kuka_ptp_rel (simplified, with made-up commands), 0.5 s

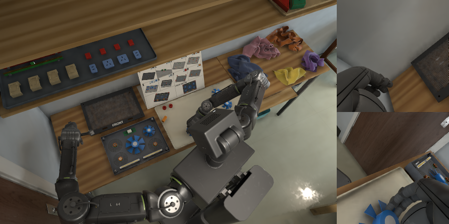R joints 68 75 -122 115 114 -22 -82, 288 -243 23, 0 4 -100, 6 100 4, 30, tips 13 19 104, 20 60 105, 5 61 105, -8 34 54, -18 33 49. L joints 113 56 -123 95 85 -42 28, 599 277 284, 0 0 -100, -97 26 0, 81, tips 13 10 103, 18 -89 104, 3 -90 105, -11 -90 102, -24 -88 86. Torso joints 762. Base. Camera 11 319 1362, 31 -36 -88, -71 -71 4

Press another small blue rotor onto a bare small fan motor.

R: PTP_REL {A1 7.12, A2 3.83, A3 0.22, A4 7.72, A5 -9.69, A6 -5.08, A7 13.70}
R: GRIP(14.0)
R: SET_index({index_x 0.1, index_y -1.7, index_z -0.1})
R: SET_middle({middle_x 0.2, middle_y -2.2, middle_z -1.0})
R: SET_ring({ring_x 0.0, ring_y 0.0, ring_z -1.3})
R: SET_little({little_x 0.2, little_y 0.1, little_z -2.9})
